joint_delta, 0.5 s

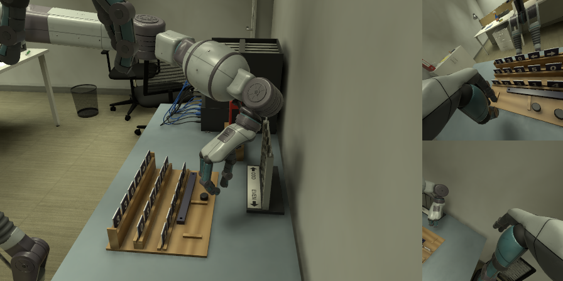R joints 16 124 23 119 102 -58 45, 605 -339 1340, 0 0 -100, 100 0 0, 119, tips 21 -14 152, 30 130 154, 6 130 155. L joints 104 17 -97 57 125 -86 -105, 767 4 917, 0 0 -100, 77 63 0, 14, tips 21 -41 153, 30 -75 155, 6 -75 154. Torso joints 489. Base. Camera 808 -720 1433, -7 88 -47, 100 8 0

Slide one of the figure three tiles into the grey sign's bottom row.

R500500500500500500500500t500500500 L501511501533490484479499t500500501i500500500m500500500 B500500500
